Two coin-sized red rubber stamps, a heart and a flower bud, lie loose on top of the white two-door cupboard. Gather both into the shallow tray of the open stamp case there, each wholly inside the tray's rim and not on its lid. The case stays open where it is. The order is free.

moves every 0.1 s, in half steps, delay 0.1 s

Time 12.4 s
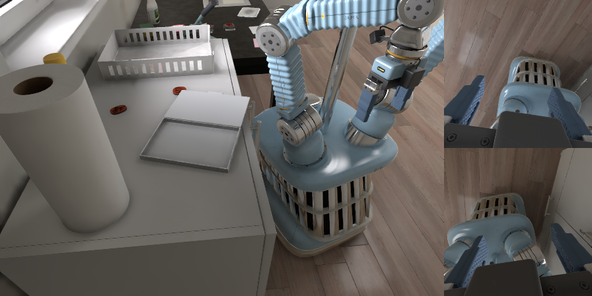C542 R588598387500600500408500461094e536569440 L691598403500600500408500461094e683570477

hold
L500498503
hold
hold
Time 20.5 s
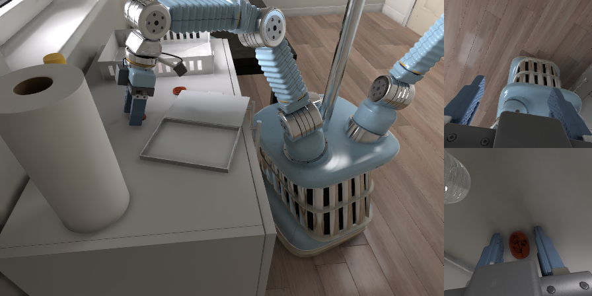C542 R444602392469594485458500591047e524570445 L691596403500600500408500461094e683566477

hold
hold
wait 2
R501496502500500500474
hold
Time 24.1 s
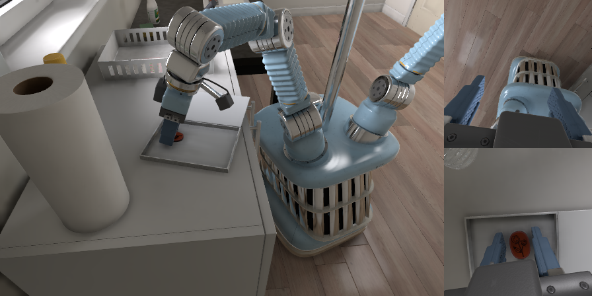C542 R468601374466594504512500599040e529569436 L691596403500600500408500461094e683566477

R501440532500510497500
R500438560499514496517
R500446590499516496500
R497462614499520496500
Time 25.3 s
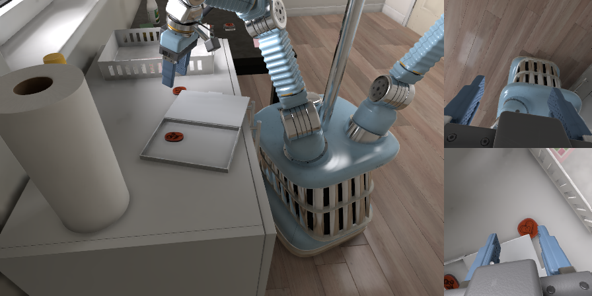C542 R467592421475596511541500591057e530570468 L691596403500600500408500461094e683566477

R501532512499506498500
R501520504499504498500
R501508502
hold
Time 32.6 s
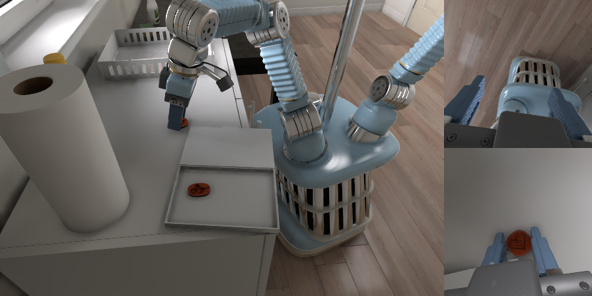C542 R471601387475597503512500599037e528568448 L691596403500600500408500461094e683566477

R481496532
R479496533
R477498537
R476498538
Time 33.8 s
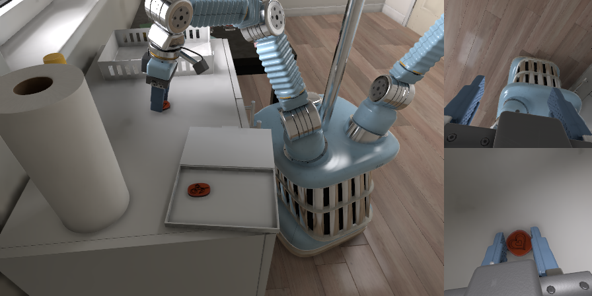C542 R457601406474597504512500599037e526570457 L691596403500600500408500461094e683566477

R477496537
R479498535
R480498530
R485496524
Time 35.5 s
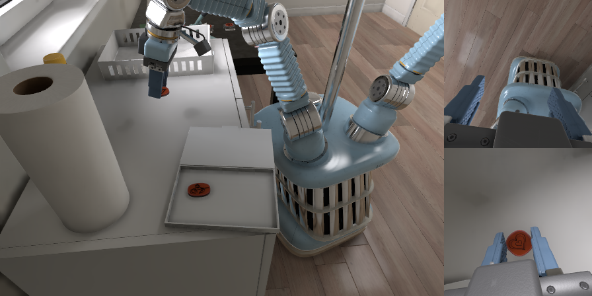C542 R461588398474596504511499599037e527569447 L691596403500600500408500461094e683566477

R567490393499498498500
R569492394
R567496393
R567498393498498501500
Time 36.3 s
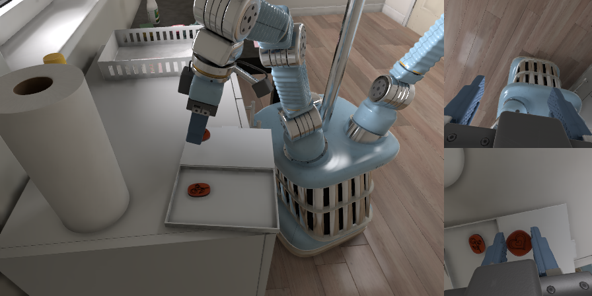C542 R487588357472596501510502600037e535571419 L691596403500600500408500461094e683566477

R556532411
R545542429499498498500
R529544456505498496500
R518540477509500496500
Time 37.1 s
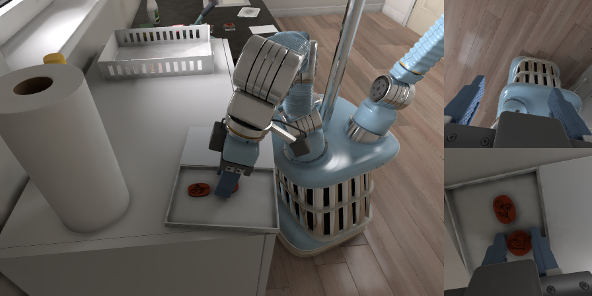C542 R498601338474597502509500600037e540575406 L691596403500600500408500461094e683566478

hold
R502496513
R502496523
R497496532500502500500
R490496537
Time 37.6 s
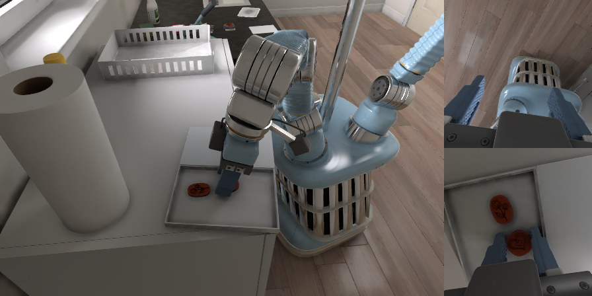C542 R498601341474597502509500600037e539573410 L691596403500600500408500461094e683566477

R485498544500504500500
R481496552500506500500
R479496555500508500500
R478496554
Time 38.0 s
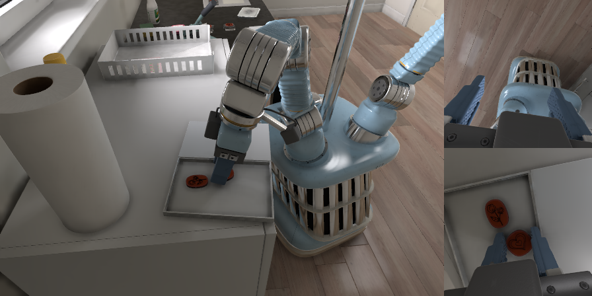C542 R496601348474597503511500599037e537571417 L691596403500600500408500461094e683566477

R481496549500506500500
R487496537
R494496522
hold
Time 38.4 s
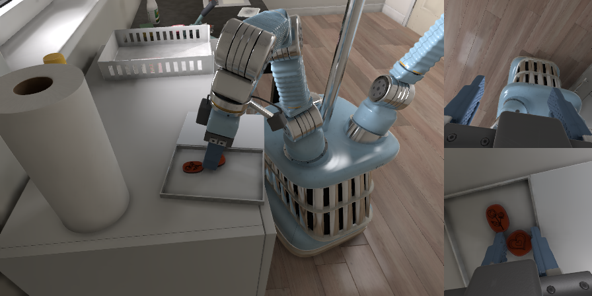C542 R492601356474597503515500599037e534569425 L691596403500600500408500461094e683566477

hold
hold
R511496492500498500500
R523496481500494500500
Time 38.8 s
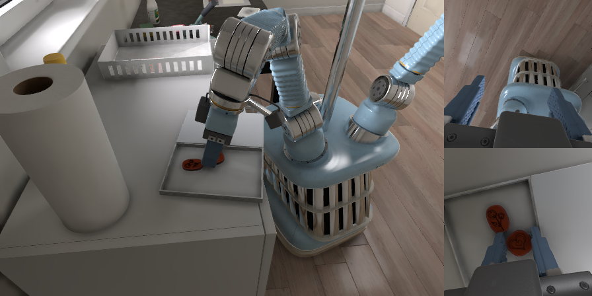C542 R492601357474597504515500599037e534569426 L691596403500600500408500461094e683566477

R528498474
R523498478
R513498488
hold
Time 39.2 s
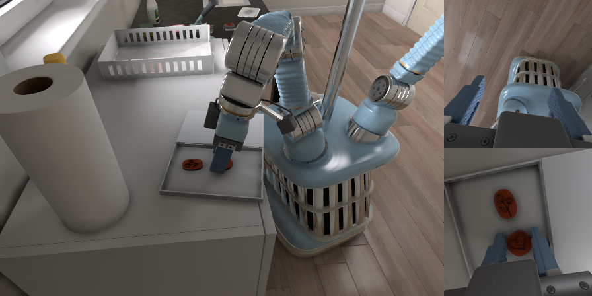C542 R496601353474597503512500599037e535569423 L691596403500600500408500461094e683566477

R501498502
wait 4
R500498503
hold
hold
R494498512
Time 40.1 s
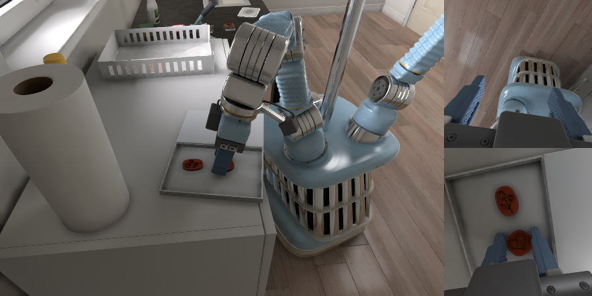C542 R496602352474597503512500599037e535569423 L691596403500600500408500461094e683566477

R489498523500502500500
R480498537500506500500
R475498546500508500500
R469498555500510500500
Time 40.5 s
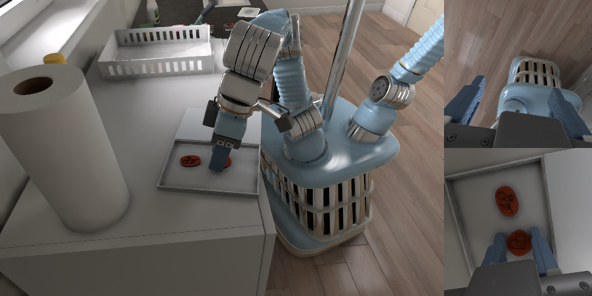C542 R495602355474597503514500599037e534569426 L691596403500600500408500461094e683566477

R466498558500510500500
R467498557500510500500
R469498555501508502500
R475498546500508500500e481504534
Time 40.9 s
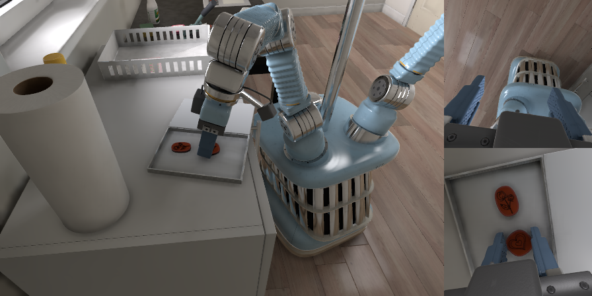C542 R489602366475597505520500598037e531568434 L691596403500600500408500461094e683566477

R481498534
R489498518
hold
hold
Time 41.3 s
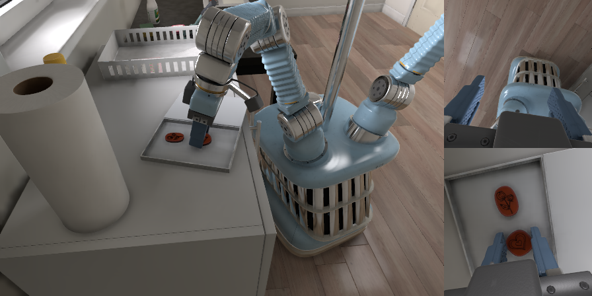C542 R485602372475597506523500597037e528569439 L691596403500600500408500461094e683566477

hold
R500498503500500500512
hold
hold
hold
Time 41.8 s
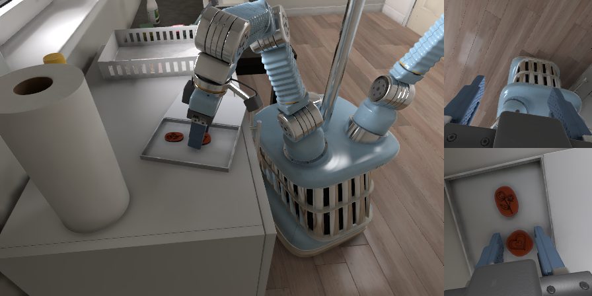C542 R485602372475597506523500597049e528569440 L691596403500600500408500461094e683566477

R502488503500500503500
R504470505498500504500
R509444508495500506531
R516422515490500507500
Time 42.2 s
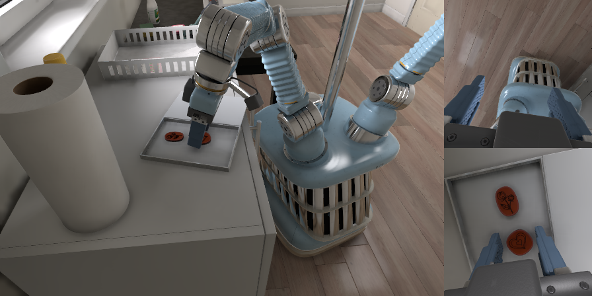C542 R485599373473596505523501597050e528569440 L691596403500600500408500461094e683566477

R523420525490500510500
R528432531492500509500
R523456528493502508500
R513478518
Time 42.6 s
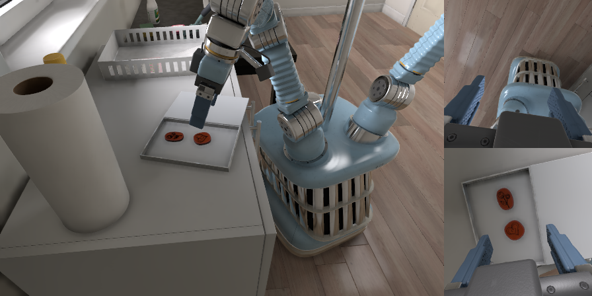C542 R489585377468595499523508597080e527569445 L691596403500600500408500461094e683566477

R505492506
hold
hold
hold
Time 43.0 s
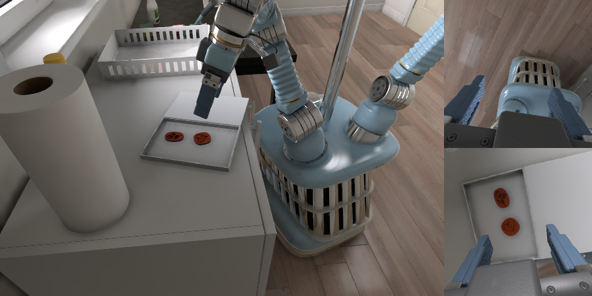C542 R490584378467594499523510597080e527569446 L691596403500600500408500461094e683566477

hold
hold
hold
hold
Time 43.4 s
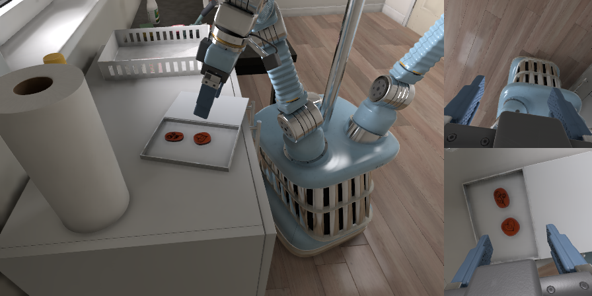C542 R490584378467594499524509597080e527569445 L691596403500600500408500461094e683566477

hold
hold
hold
hold
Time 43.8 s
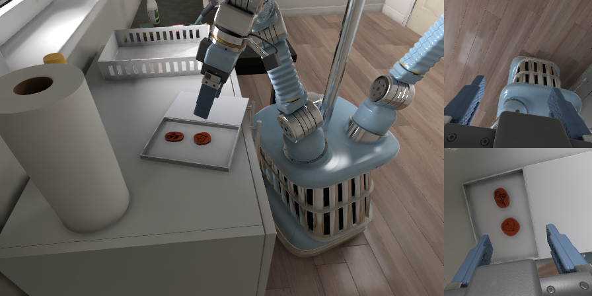C542 R490584378467594499524509597080e527569445 L691596403500600500408500461094e683566477

done
